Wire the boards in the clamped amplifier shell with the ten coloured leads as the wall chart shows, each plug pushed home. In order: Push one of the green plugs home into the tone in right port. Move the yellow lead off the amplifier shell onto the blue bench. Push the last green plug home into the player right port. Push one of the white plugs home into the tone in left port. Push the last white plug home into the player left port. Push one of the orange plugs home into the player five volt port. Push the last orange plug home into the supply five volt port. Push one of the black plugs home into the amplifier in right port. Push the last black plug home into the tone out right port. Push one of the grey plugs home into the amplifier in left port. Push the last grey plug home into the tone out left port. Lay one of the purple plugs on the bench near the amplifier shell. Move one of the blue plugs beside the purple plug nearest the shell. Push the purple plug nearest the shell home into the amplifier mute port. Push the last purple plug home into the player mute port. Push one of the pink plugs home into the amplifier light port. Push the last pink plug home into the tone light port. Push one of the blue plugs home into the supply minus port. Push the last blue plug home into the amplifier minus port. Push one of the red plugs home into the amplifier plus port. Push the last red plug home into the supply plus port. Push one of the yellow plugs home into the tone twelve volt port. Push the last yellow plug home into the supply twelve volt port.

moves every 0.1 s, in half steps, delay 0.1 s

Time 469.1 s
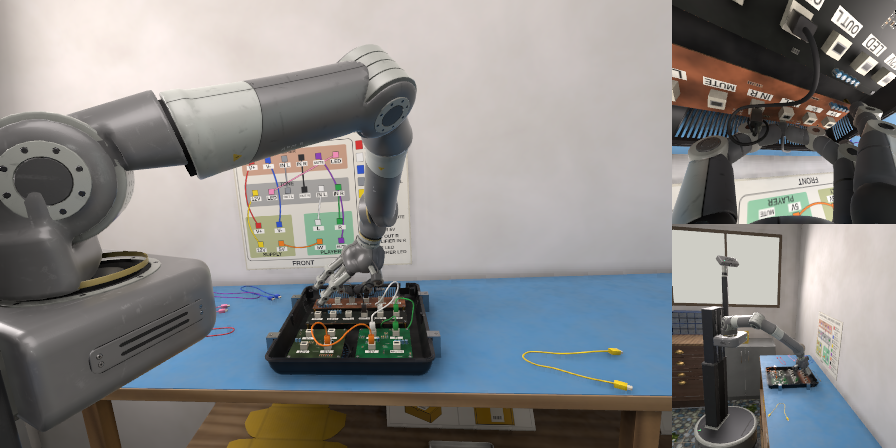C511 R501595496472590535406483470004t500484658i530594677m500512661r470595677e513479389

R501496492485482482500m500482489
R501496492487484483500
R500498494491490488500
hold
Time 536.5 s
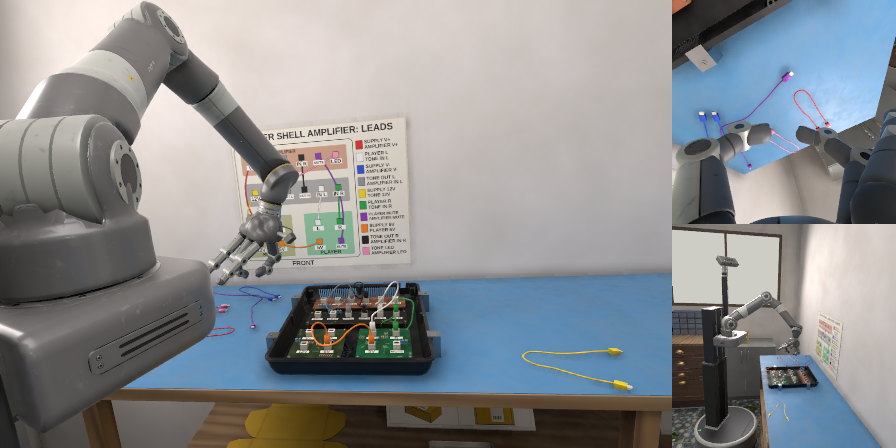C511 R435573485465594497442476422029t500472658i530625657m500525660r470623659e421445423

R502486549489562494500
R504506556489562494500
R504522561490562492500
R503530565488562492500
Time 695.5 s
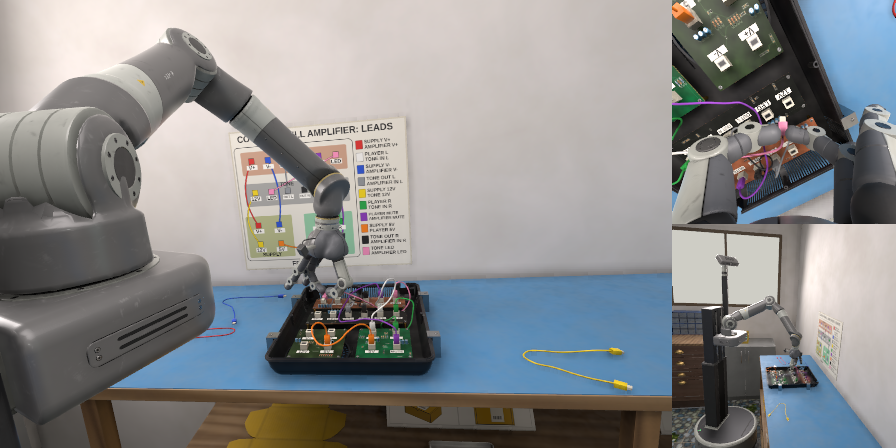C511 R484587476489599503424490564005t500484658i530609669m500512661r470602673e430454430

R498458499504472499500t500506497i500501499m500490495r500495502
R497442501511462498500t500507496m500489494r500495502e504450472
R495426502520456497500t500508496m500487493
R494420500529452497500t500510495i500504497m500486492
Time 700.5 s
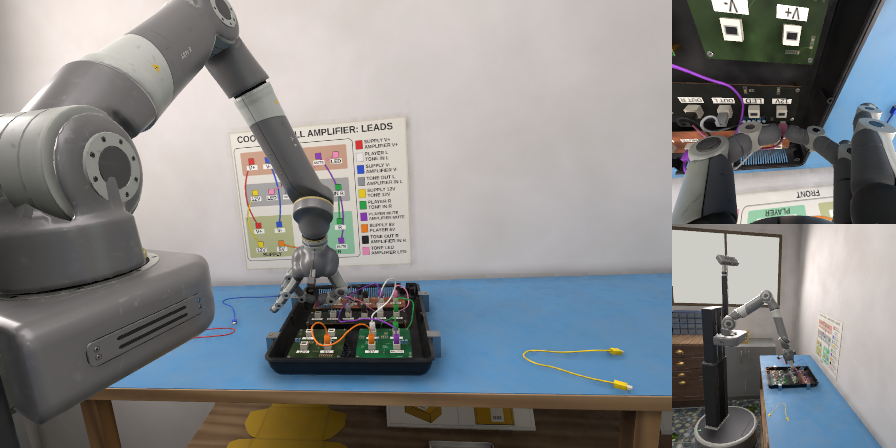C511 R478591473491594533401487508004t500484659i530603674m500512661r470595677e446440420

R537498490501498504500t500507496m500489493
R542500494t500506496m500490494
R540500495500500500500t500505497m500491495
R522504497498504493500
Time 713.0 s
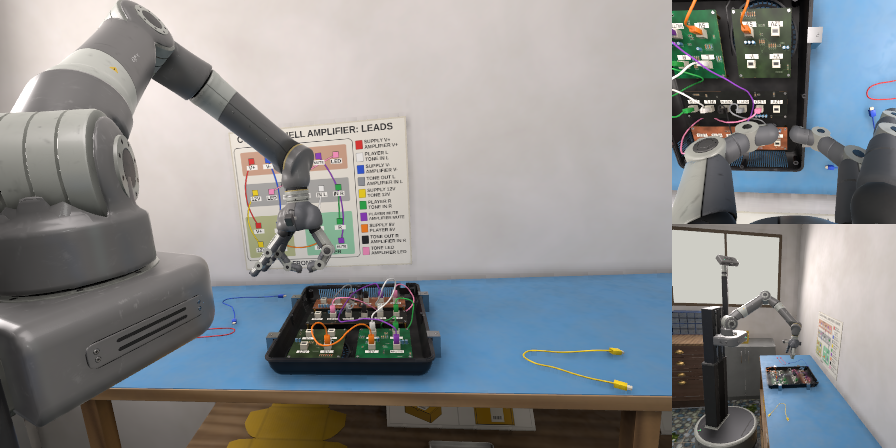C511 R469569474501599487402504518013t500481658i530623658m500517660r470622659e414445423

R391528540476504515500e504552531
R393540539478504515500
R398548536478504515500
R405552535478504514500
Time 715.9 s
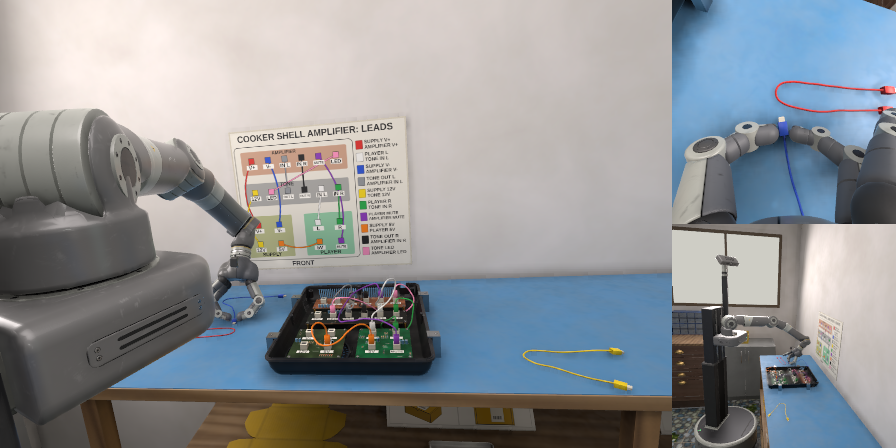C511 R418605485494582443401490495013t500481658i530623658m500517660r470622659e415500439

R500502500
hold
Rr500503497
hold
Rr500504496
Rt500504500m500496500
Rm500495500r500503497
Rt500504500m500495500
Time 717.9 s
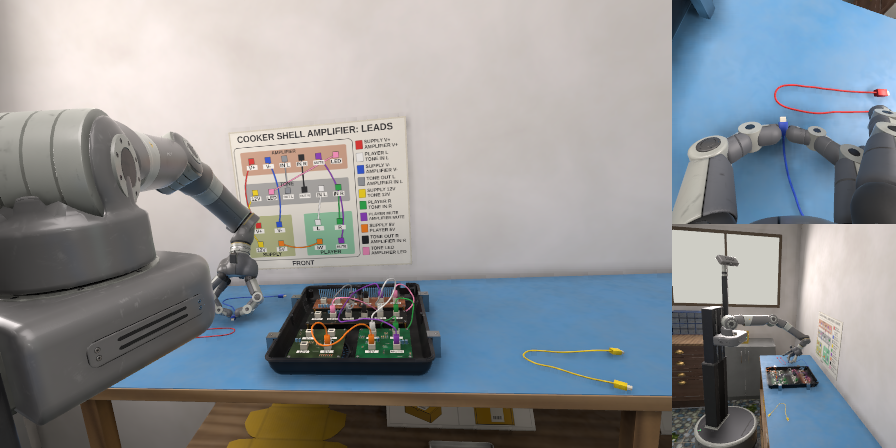C511 R418601485494582443401490495005t500484658i530613667m500513660r470614666e414496439

R501488498r500496503
Ri500497502r500495503
Ri500497502r500497502
R500500500
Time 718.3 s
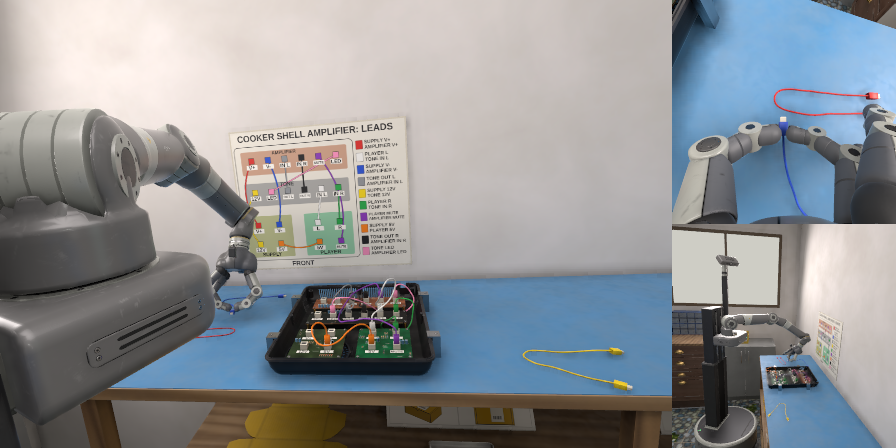C511 R418598485494582443401490495005t500485658i530608670m500513660r470609670e413493438

R501496503502500501500t500503498m500495497r500499500
R509484512511500500500t500505497i500498501m500493496r500497501
R517466523523502500500i500497501r500496502
R530440540532502501500t500506497i500496502m500491496r500493504
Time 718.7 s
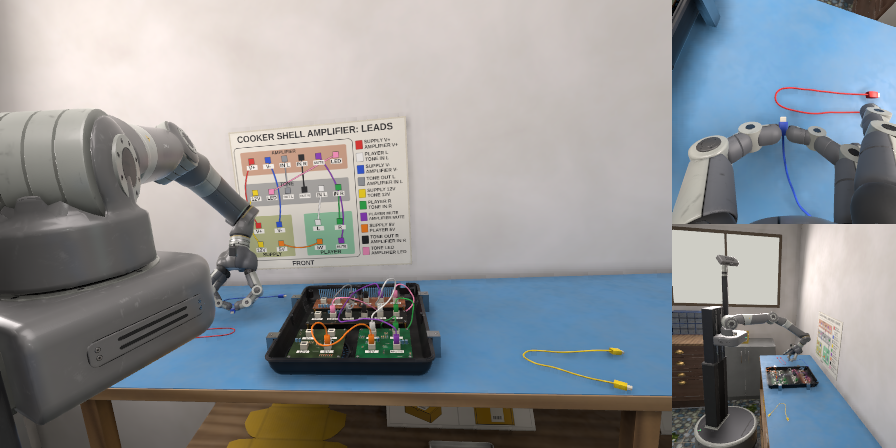C511 R419597487494584446401490495005t500485658i530605672m500513660r470605671e412490438

R545418558536502500500t500507496i500496502m500490494r500492504e500404481
R559396580532500499500t500506497i500494503m500491496e524426487
R567378593527500497500t500505497m500492496r500496502e542454496
R567370598525500496500i500496502r500497501e551470499
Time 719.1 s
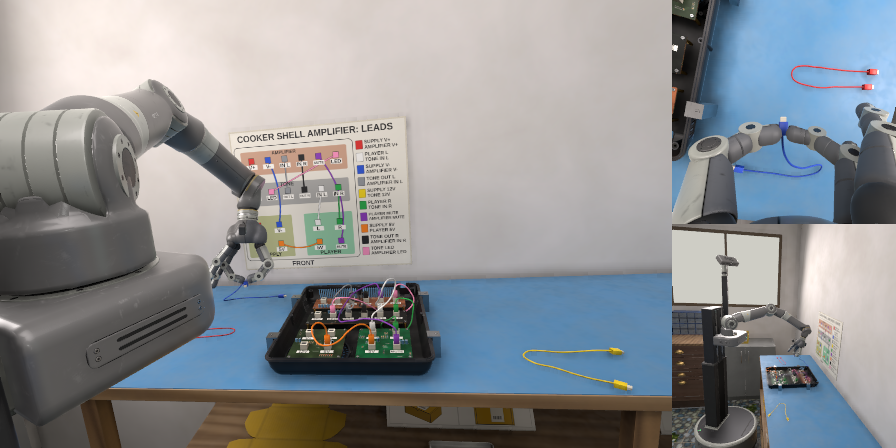C511 R428579500494595468401491494005t500485658i530600674m500513660r470598675e412472435

R564368590523500495500t500506497i500497501m500490495e551480499
R551368571523500495500t500507496m500489494e539468492
R538370554525500496500t500508495m500487493
R522374533523504502500t500509494m500485491
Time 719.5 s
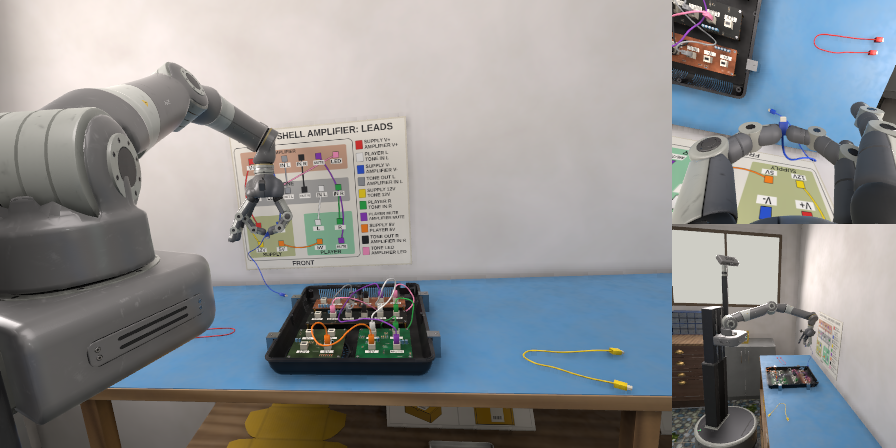C511 R442550520497599486400496493005t500485658i530595676m500513660r470595676e423465434

R511380517518508509500t500508495i500499500m500487493
R504392499518510515500t500505497i500498501m500492496r500499501
R498404489521512518500i500499501
R489418477523510519500r500499500
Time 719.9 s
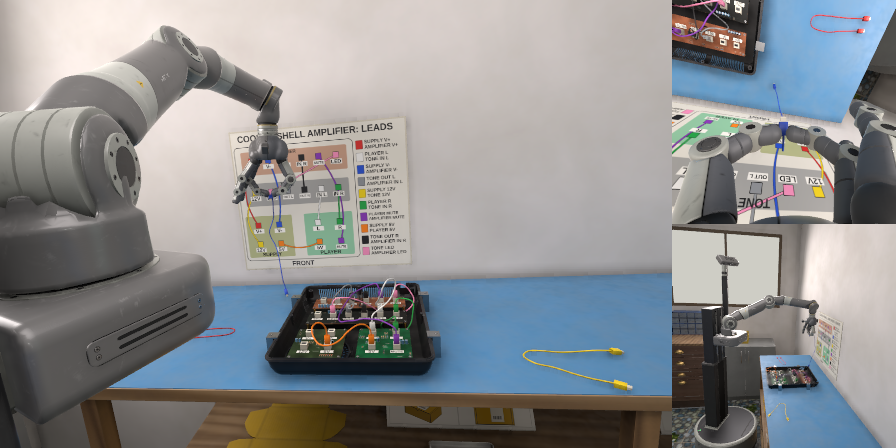C511 R445524525491600502400491497005t500485658i530594676m500513660r470595676e426450428

R483434471527510520500
R480454461524510521500
R475468451521508524500i500501499m500491495r500501500
R467482442518506527500
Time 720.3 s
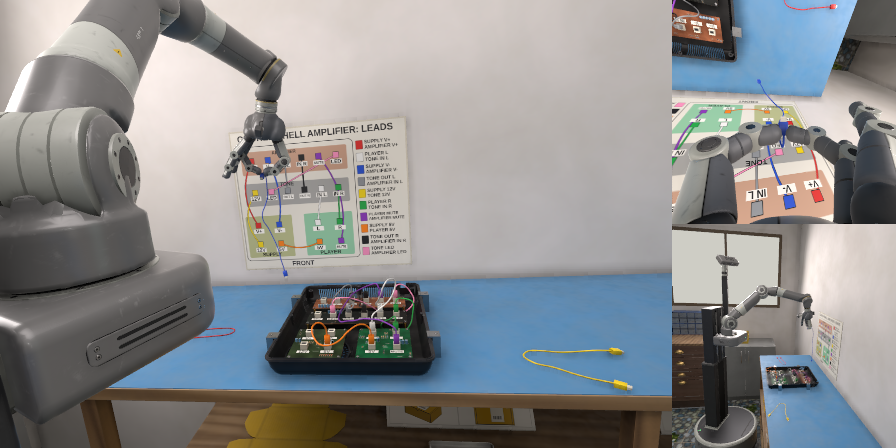C511 R442509519477595522403475502005t500485658i530594677m500513660r470593676e423430412

R464492432516506533500t500507496m500490494r500501500
R458498426515506537500t500508495m500488493
R457502423514506539500t500509494m500486492
R453504422518510538500t500510494m500485491
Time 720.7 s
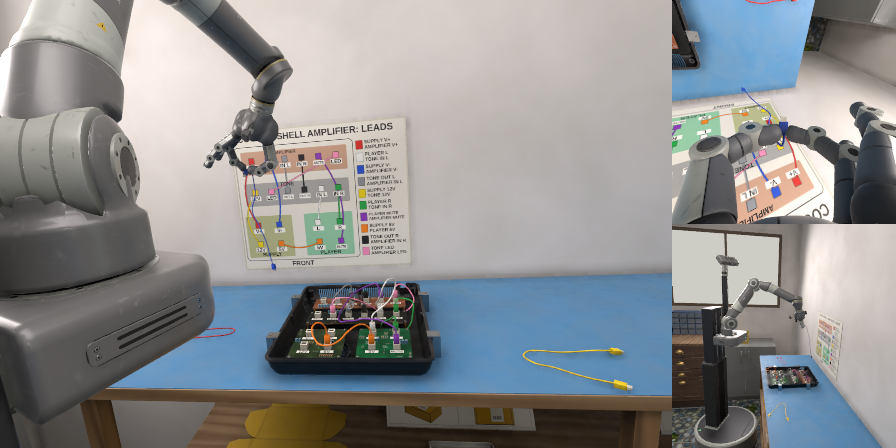C511 R433506505457582537412453502004t500485658i530595676m500513660r470594676e425416395

R453502422522516533500t500511493m500483490
R450500419522518522500
R449500416517518512500t500510494i500499500m500484491
R446502418510516495500t500511493m500483490
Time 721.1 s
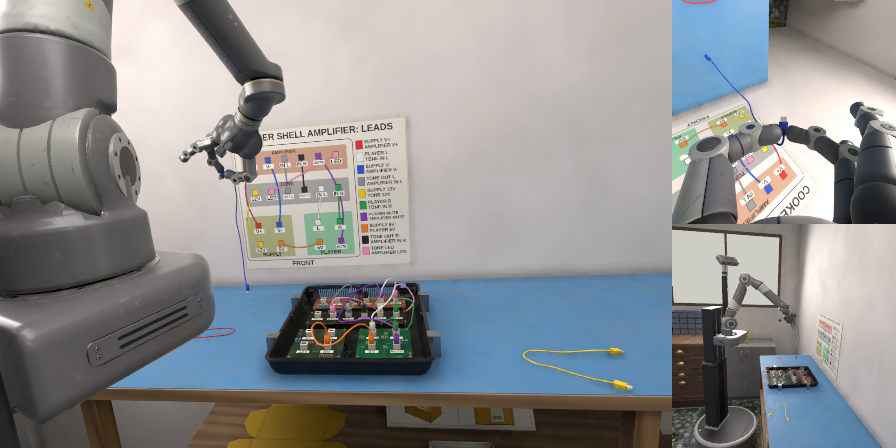C511 R422506488444563554426433502004t500485658i530595676m500513660r470595676e429406375

R449502423503514480500
R459500437496508475500
R470498458493504476500i500501500
R478500471493502478500
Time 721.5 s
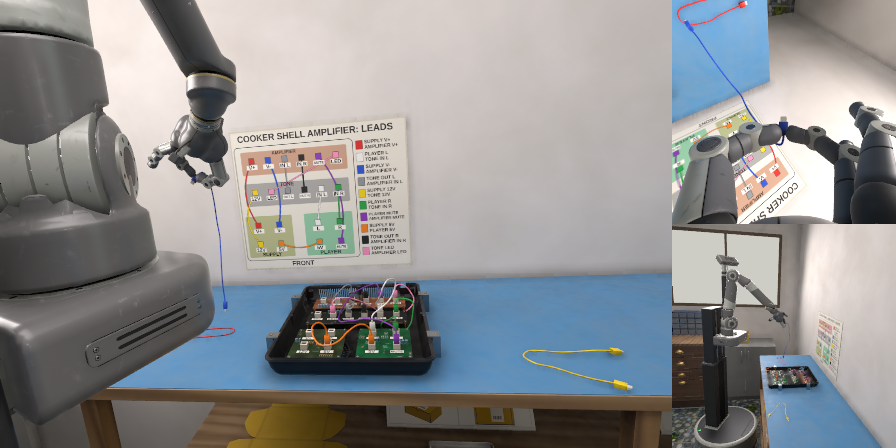C511 R412506471457565562420440507004t500485658i530594676m500512660r470595676e432401350

R478500473490502480500
R476496471490502480500e493500466
R476496466492500480500e483502464
R472500460491496478500e478502465
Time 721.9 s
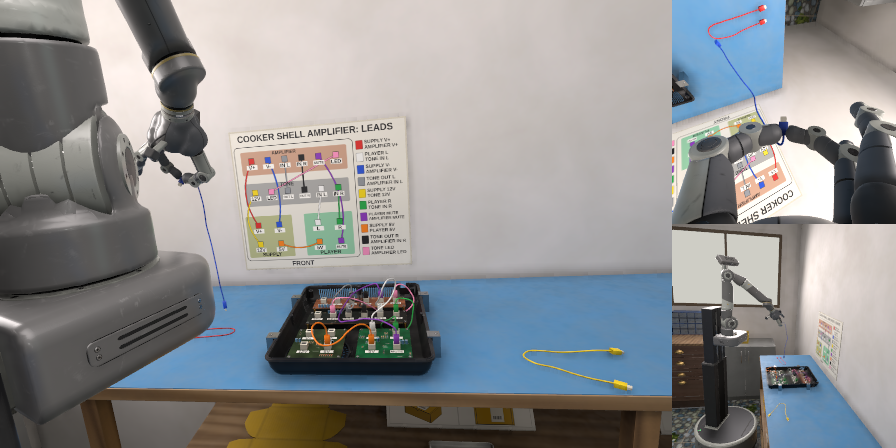C511 R407506464469575559412454512004t500485658i530595676m500512660r470595676e433400341

R468500457489494477500
R468504453486492478500
R465512448485488478500
R467528450483486481500
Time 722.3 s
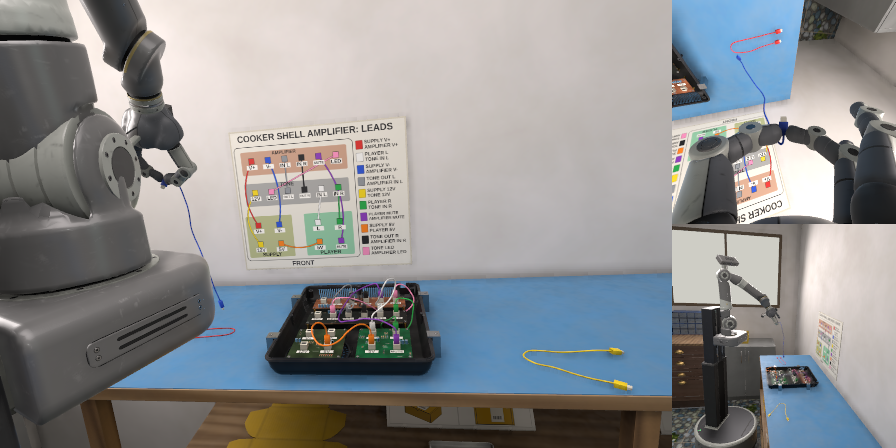C511 R401506456479582553406468511004t500485658i530595676m500512660r470595676e429401333

R470544458481486487500
R481556470480490491500t500510494i500499500m500485492
R496562482481492493500t500509495m500487493r500499500
R504566489483494494500t500506497i500498501m500492496
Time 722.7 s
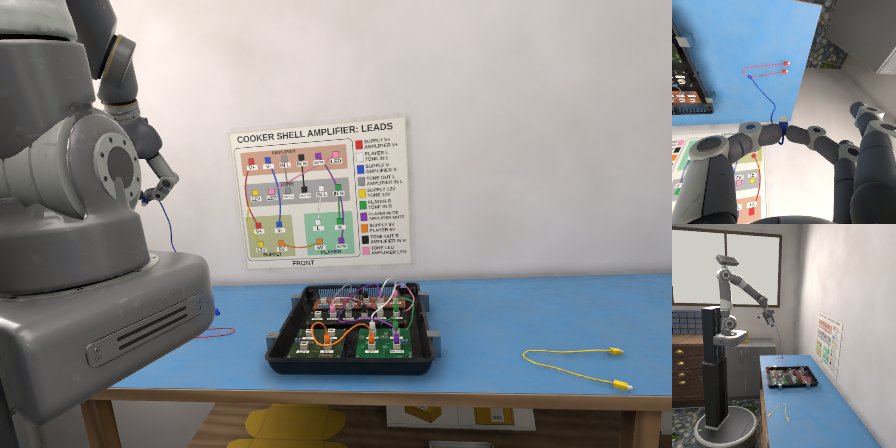C511 R394515444486591539402483504004t500485658i530595676m500512661r470595676e427401336

R523574495482494498500i500500501
R546578501480494502500
R574574507483494507500i500501500r500501500
R592566509488494511500t500507496m500490495
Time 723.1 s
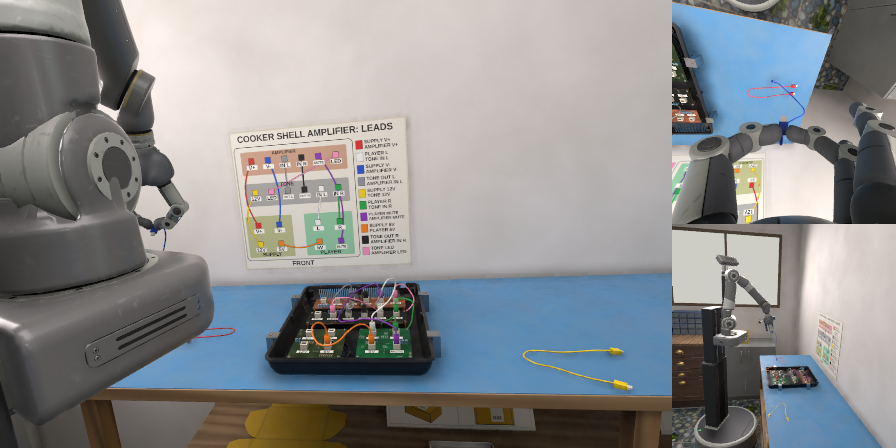C511 R399532443486596525401485501004t500485658i530594677m500513661r470593676e428401353

R597556509495494515500t500508495m500488493e548514563
R596548510500494517500t500509494m500487492
R604550511507494517500t500510494m500485491
R604550511514496515500t500511493m500483490
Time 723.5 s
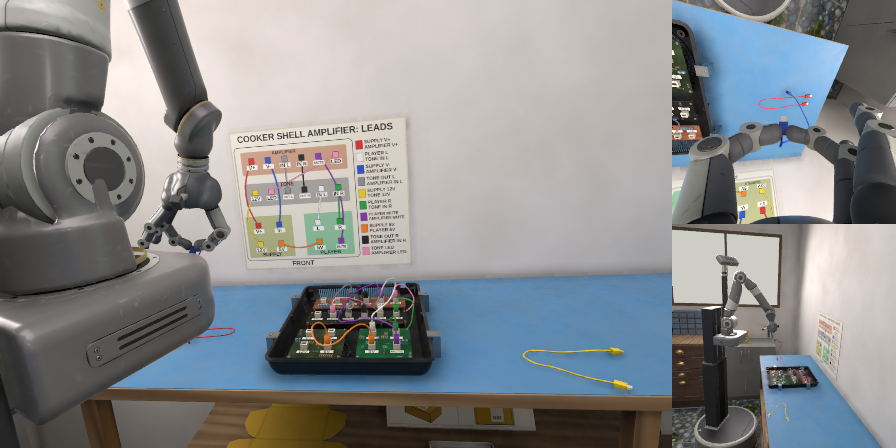C511 R419544445475595519403475498004t500485658i530595677m500513661r470595676e437404368

R597546509518498510500m500482489
R589546506519502507500
R587548507520504503500e603534509
R587548507520506498500e611542497
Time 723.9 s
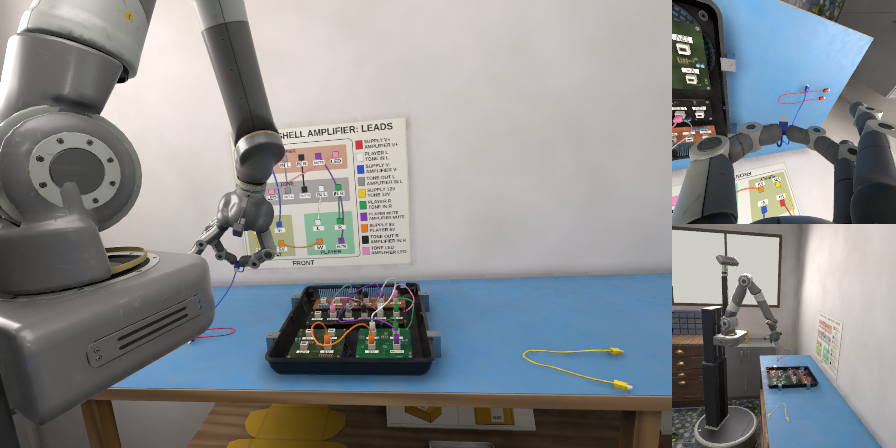C511 R441555448466589529406466493004t500485658i530595677m500513661r470595676e456410376

R585548506520506497500e613548485
R578548506518506496500e613556474
R568542507515508495500e606558463
R561538507513508492500e601562453
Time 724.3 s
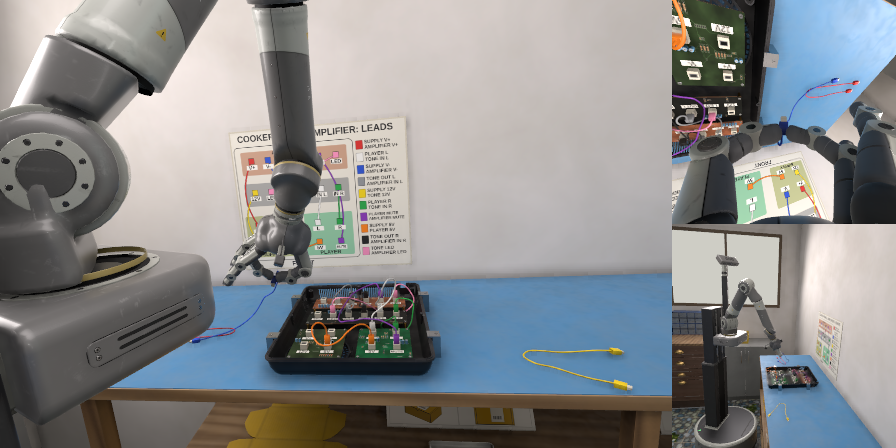C511 R457565449468585541406468493004t500485658i530595677m500513661r470595676e481421374

R557536507512506491500e609576437
R561540507509508493500
R571546508509508493500
R567550509506506494500
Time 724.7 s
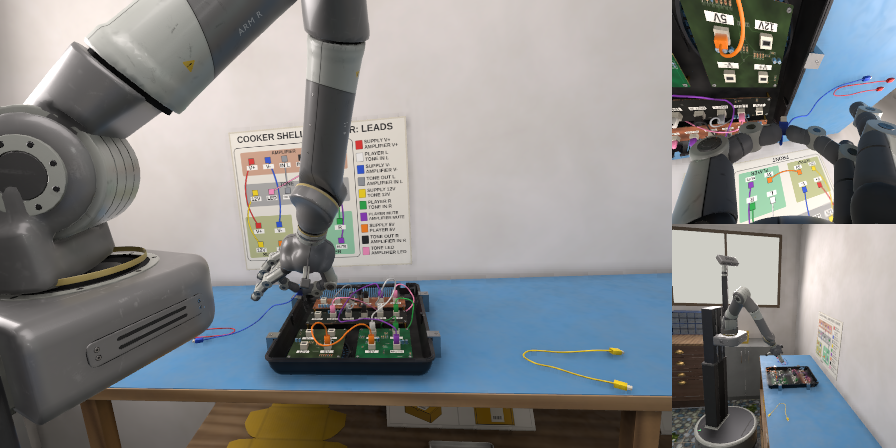C511 R471574451474583550404473495004t500485658i530595677m500513661r470595676e504437362

R554550508
R540548506
R527542503501500498500t500510493m500485491
R515530501t500509494i500499500m500487492r500499500
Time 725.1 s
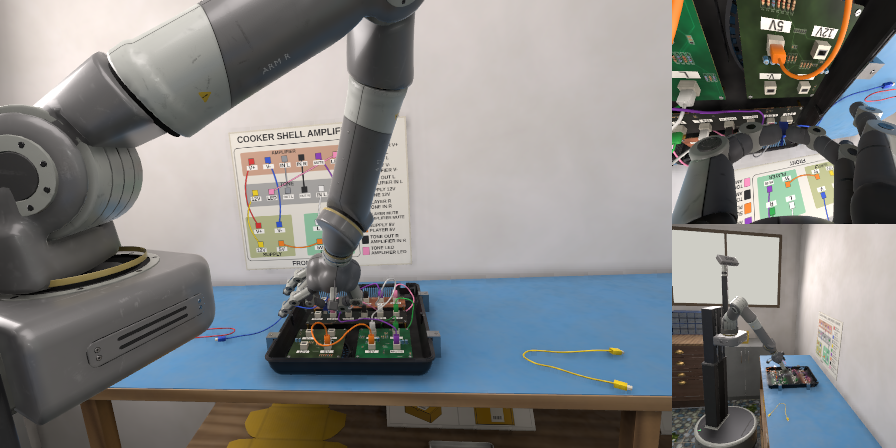C511 R486587453479582553403476498004t500485658i530595677m500513661r470595676e514451358

R506520500t500508495m500488494
R499512502t500506496m500492496
R499506502
hold
